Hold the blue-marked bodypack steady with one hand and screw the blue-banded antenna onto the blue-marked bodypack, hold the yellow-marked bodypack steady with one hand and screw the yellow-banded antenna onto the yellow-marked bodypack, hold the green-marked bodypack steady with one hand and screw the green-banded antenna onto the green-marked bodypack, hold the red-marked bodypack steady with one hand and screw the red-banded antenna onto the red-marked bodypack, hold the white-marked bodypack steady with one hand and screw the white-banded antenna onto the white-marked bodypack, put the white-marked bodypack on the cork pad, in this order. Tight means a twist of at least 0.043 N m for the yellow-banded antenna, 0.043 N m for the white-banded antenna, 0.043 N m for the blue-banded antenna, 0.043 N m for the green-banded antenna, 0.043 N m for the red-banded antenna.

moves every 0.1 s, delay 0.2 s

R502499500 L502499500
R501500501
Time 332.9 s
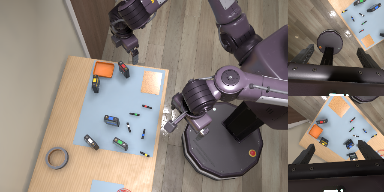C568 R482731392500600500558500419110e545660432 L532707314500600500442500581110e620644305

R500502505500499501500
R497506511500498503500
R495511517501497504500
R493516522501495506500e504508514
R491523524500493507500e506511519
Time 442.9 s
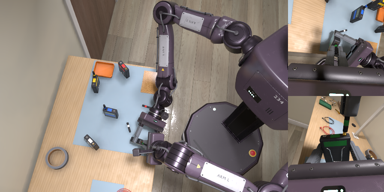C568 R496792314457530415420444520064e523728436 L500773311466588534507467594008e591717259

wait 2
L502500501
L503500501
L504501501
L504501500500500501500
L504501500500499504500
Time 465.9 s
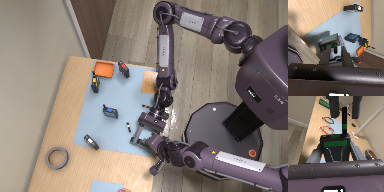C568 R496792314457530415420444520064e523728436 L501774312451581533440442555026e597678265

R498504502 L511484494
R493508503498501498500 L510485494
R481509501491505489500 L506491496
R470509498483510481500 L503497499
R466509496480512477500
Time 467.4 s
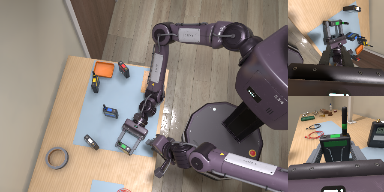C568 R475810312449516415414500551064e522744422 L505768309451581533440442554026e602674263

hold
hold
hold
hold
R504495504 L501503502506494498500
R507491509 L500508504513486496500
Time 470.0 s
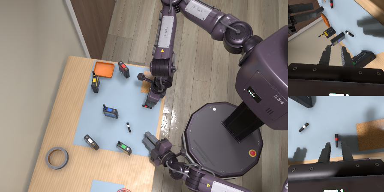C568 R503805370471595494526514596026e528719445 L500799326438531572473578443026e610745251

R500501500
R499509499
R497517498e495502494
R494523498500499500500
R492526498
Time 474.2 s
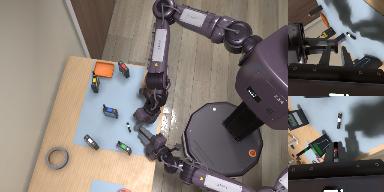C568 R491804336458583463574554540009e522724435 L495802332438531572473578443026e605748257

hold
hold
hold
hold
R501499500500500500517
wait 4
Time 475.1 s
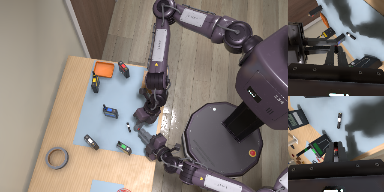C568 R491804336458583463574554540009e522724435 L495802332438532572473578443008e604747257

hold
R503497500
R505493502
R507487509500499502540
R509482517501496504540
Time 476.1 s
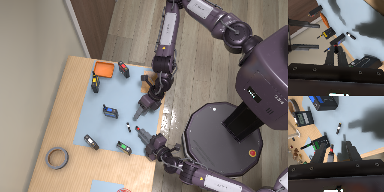C568 R494797352452578459555562556058e533717450 L495802332438531572473578443008e604748257

R495502550509479522500
R495502550510480523500e530478512
R495503550511480524500e522483508 Le497497501
R495503550511481525500e514487504
R494503550512483525500
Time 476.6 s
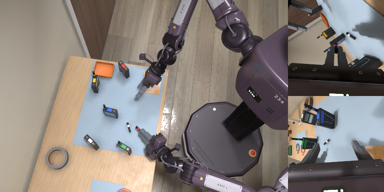C568 R491798380441564451501562579083e555703464 L495802332438531572473578443008e604748257

R494505549513484525500
R494506549513485526500
R493506549513486526500
R492507549514488526500
R493507539512490522500
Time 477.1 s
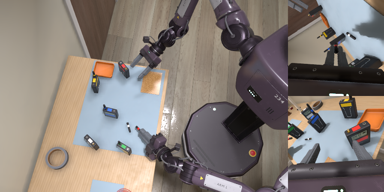C568 R488801408431546444452530583083e558699465 L495802332438531572473578443008e604747257

R495506523508493515500
R497504511504497509500e483515492
R499501503
R501500500
hold
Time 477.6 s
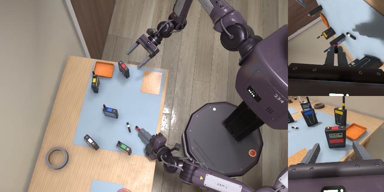C568 R485805423428535440436500577083e549708462 L495802332438531572473578443008e604747257

hold
R494505495
R486511488
R481516483500501500500
R480518482
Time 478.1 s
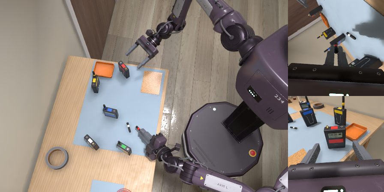C568 R482807422427534441437500577083e547709461 L495802332438531572473578443008e604747257

R482515484
R486511487
R491507492
R496503495500500500460
R499501498500500500460
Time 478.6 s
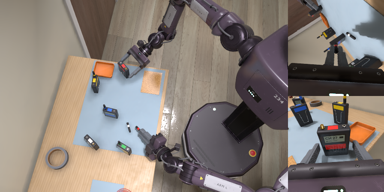C568 R472815413427534441437500578083e540718456 L495802332438531572473578443008e604747257

R501500499500500500460
hold
hold
R501498500500500500460
R501498500500500500490
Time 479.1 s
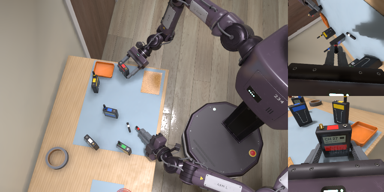C568 R471816413427534441437500578065e539720455 L495802332438531572473578443008e604747257

R501498500500500500490
R502499500500500500490
hold
hold
R501498499
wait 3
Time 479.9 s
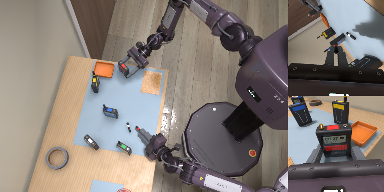C568 R471816413427535441437500578064e539720455 L495802332438531572473578443008e604747257

hold
hold
R502498500
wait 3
R501496500 L502497500506498493500
R501492500 L502496501513495484500
R501486499501500501500 L502495502519492475500
R502483497502500501500 L502493502523490468500
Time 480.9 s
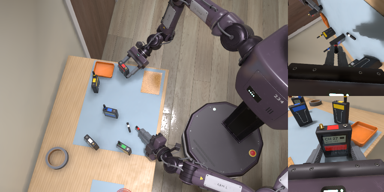C568 R472815413427535441437500578064e540719456 L495801332439531572477581446008e604747257

R502483491506499502500 L503492502525489464500
R503484485511497503500 L503493502525489464500
R504485478514495504500 L502493502524488463500
R505487475517494505500 L502493503523488463500
R504490473518494505500 L502492503523488463500
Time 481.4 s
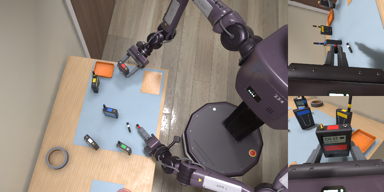C568 R472808409427538443436491576064e546711460 L495798333445535576538591486008e605751259

R504491473518494504500 L503493503522487463500
R505492472518493504500 L502493502521487462500
R506494472518493504500 L502493502521487462500
R506495472518493504500 L503493502520486462500
R506495471518492504500 L503493503519486461500
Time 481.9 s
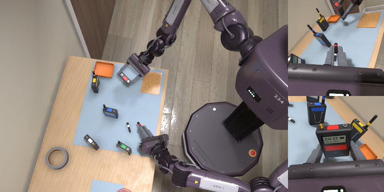C568 R474803394430550450430462560064e550705462 L496795334452539579586539533008e603753264

R506495471517491503500 L502492503518486461500e488494511
R506496471517491502500 L502492502518485461500
R506496471517492502500 L502492502517485461500
R507496471516491502500 L503493503516485461500
R508496470514491502500 L503493502515484460500
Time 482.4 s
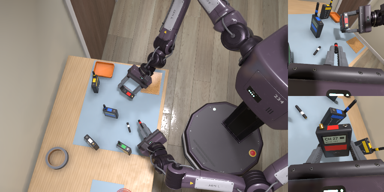C568 R476801378433562458426441531064e547708461 L496791336460542582572459556008e598753270

R509496471513492501500 L503493502515484460500
R509494474510494501500 L503492503515484460500
R509492478506496500500 L504492503513485462500e488487508
R508493485503498500500 L503494502509488471500e490487504
R506494492 L502496500505492482500e493489502
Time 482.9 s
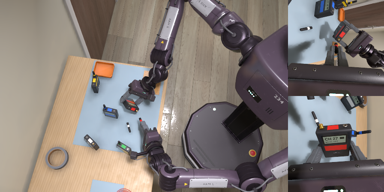C568 R480800363437570466425434503064e539715455 L497788337469545584502412548008e593751277

R504496496 L503498501503496492500
L502498500501499498500
L502499500
R501499500
hold
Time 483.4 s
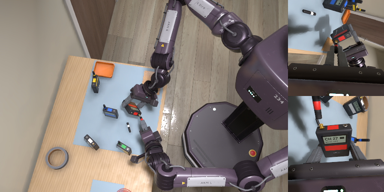C568 R482798358438571467425434500064e536717453 L497787338472546584468413537008e591748277

hold
hold
R502499500
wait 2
R501499500
hold
L501500501
L499502503
L499502505
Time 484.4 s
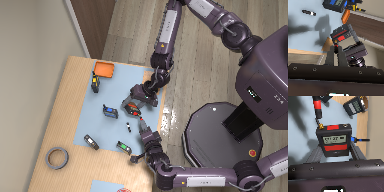C568 R482798358438571467425434500064e536717453 L497787338472546584469413537008e590748277

L500502505
L500501503
hold
hold
L503499500
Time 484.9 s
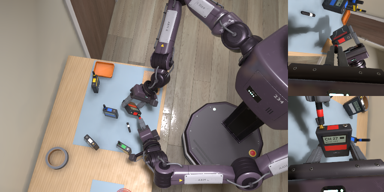C568 R482798358438571467425434500064e536717453 L495788340472546584469413537008e589746280

hold
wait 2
L503499501
hold
L504498502
L505498502
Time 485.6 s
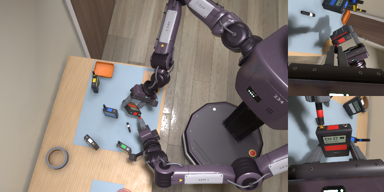C568 R482798358438571467425434500064e536717453 L496788340472546584469413537008e589747280

L505499502499498501500
L505499502498494503500
L505499502498492504500
L505499502498492504500
L503499502498494502500
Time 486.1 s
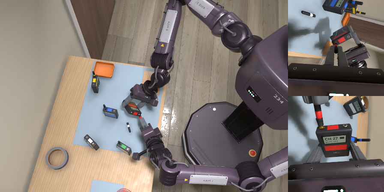C568 R482798358438571466425434500064e536716453 L497788341465547581469413538008e594753277

L501500501
L500500501495506510500
L500500501485516527500
L501499500479523538500
L502498500477526542500
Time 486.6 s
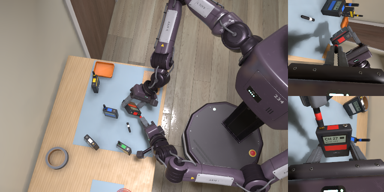C568 R481798358438571467425434500064e536716453 L497788341458548577482412544008e599759276

L502498499482520533500
L503498498492509515500
L503497498498502504500
L503497497
L503497497
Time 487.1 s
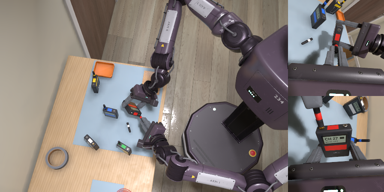C568 R482798358438571466425434500064e536717453 L497788341458548577542435563008e599755270

hold
hold
L501499500491511518504e497491494
L500500502481522535500
L501499501478526541500
L502499500477526542500
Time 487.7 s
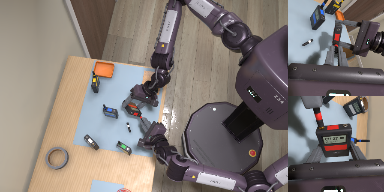C568 R482797358438571466425434500064e536717453 L497788341458548577553444564008e599753268

L502499500477526543500
L502499500477526542500
L502498500477526542500
L502498500477526542500
L502499500477526542500e494477493
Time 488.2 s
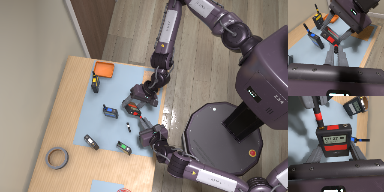C568 R482798358438571466425434500064e536717453 L497788341458548577590530530008e598745263

L502499500477527542500
L502499499477527542500
L502499500477526542500
L502499500477526542500
L502498500477526542500
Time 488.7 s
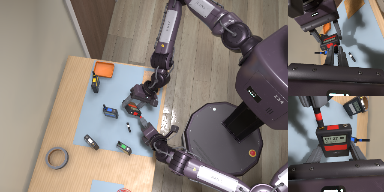C568 R482798358438571466425434500064e536717453 L497788341458548577537586466008e595734259

L502499500477526542500
L502499500477526542500
L502499500477526541500
L502499499477527541500
L502499499477527542500
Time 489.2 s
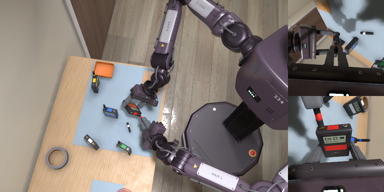C568 R482798358438571466425434500064e536717453 L497788341458548577447556436008e592724259

L502499500477526542500
L502499500477526542500
L502499500477526542500e495492507
L502499499477526542500e497495506
L502499499477526541515
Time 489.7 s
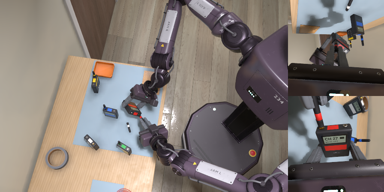C568 R482798358438571466425434500064e536717453 L497788341458548577410470469008e589714263

L501499499477526542512
L501498500479525539500
L502499500487515524500
L502498500497503505500
L502499499509489483500
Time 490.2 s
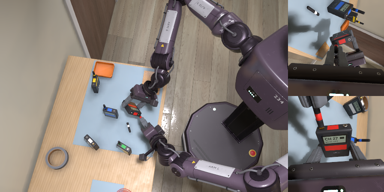C568 R482798358438571467425434500064e536717453 L497788341458548577461414532008e586709268

L502499499519478465500
L502499499523474458500
L501499499523474457500
L502500500523474458500
L502499500523473457500
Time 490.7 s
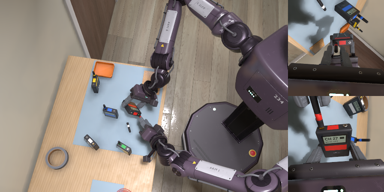C568 R482798358438571467425434500064e536717453 L497788341458548577427431503020e588712264

L502499500523473457500
L501499500523473458500
L501499500523474458500
L501499500523474458500
L502499500523473457500
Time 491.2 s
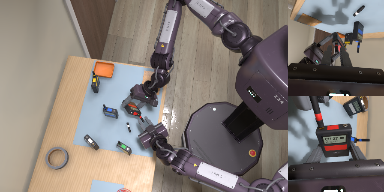C568 R482798358438571467425434500064e536717453 L497788341458548577417515446020e592722259

L502499500523473457500
L502499500523473458500
L502499500523473458500
L501499499523473458500
L501499500523474458500
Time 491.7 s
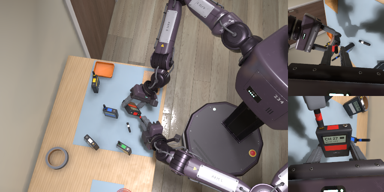C568 R482798358438571467425434500064e536717453 L497788341458548577492583444020e595734259

L502499501524474458500e500515508
L501499500524473457500
L501499500523473457500
L502499500523474457500
L502499500523474458500
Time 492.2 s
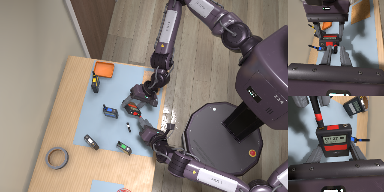C568 R482798358438571467425434500064e536717453 L497788341458548577575566501020e598743262

L501499500523474458493
L502499500523473457500
L502499500522475460500
L502499500514485476500
L501498500505495492494
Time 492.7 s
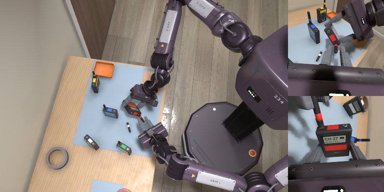C568 R482798358438571467425434500064e536717453 L497788341458548577581481556020e599753268

L501498500500499499495
L502499500499501501497
L502499500500501501497
hold
hold
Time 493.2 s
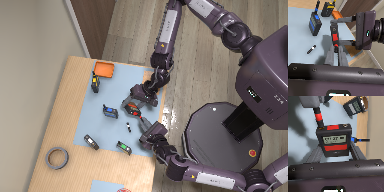C568 R482798358438571466425434500064e536717453 L497788341458548577566458562009e599755270

L502499500490511518500
L502499500480522536500
L502499500477526542500
L502498500477526542500
L502499500477526542500e495480489
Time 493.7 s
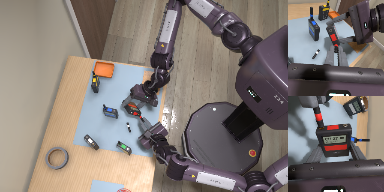C568 R482798358438571466425434500064e536717453 L497788341458548577583486554008e599753268

L502499500477527542500
L502499500477526542500
L502499500477526542500
L502498500477526542500
L502498500477526542500
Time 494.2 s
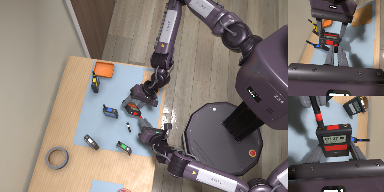C568 R482798358438571466425434500064e536716453 L497788341458548577573568497008e597743262

L502499500477526542500
L502499500477526542500
L502499500477526542500
L502499500477526542500
R501499500500501500500 L502499500477526542500
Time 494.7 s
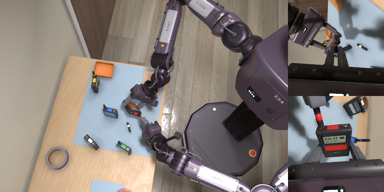C568 R482798358438571466425434500064e536716453 L497788341458548577490582443008e595733259

L502499500477526541500
L502499500477526542500
L502499500477527542500
L502499500477526542500
L502499500477526542500e490481511
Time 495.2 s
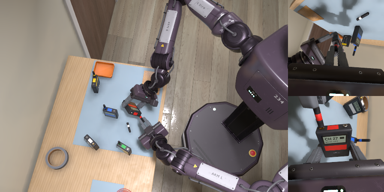C568 R482798358438571467425434500064e536716453 L497788341458548577417513446008e592723259

L502499500477526542500
L501498500477526542512
L502499500477526541500
L502499500478525538500
L502499500487515524500
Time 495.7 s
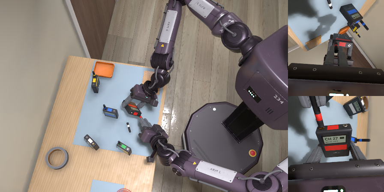C568 R482798358438571467425434500064e536717453 L497788341458548577427431503008e588712264

L501498499498503505500
L502499499509489483500
L501499499519478465500
L502500500523474458500
L501499500524473457500
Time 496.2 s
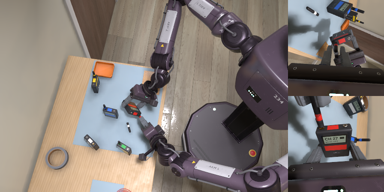C568 R482798358438571467425434501064e536717453 L497788341458548577449417524020e587709266

L502499500524473457500
L502499499523473457500
L501499500523473457500
L501499500523473457500
L501499499523473457500
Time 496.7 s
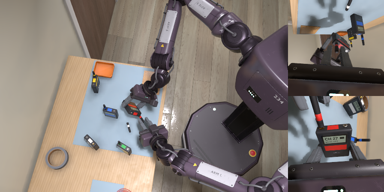C568 R482798358438571467425434500064e536717453 L497788341458548577410486460020e591719260

L501498500524473458500
L502499500524473458500
L502499500523474457500e504515503
L502499500523474457500
L501499501523473457500
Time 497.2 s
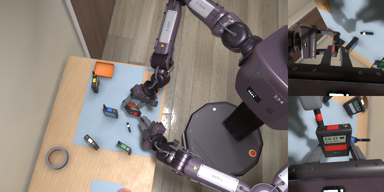C568 R482798358438571467425434500064e536717453 L497788341458548577465570438020e595731258

L501499500523473457500
L502499500523473457500
L502499500524473457500
L501499500524473458500
L501499500523474457500
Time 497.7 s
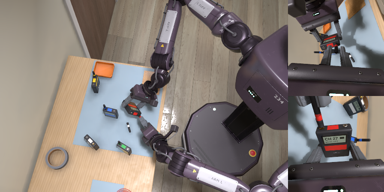C568 R482798358438571467425434500064e536717453 L497788341458548577557580481020e597741261

L502499500523474457500
L502499500523473457500
L502499500523473457493
L501499500524473457500
L501499500522475460500
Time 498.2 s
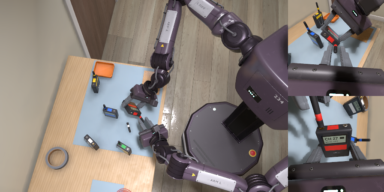C568 R482798358438571467425434500064e536717453 L497788341458548577590507544020e599751267

L502499500513485476500
L502499500504495492495e498498501
hold
L502499500500500500497
hold
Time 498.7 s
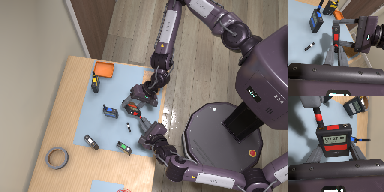C568 R482798358438571467425434500064e536717453 L497788341458548577557448564009e599756271

hold
L501499500490512519500
L501499500481523537500
L502498500477526542500
L502498500477526542500
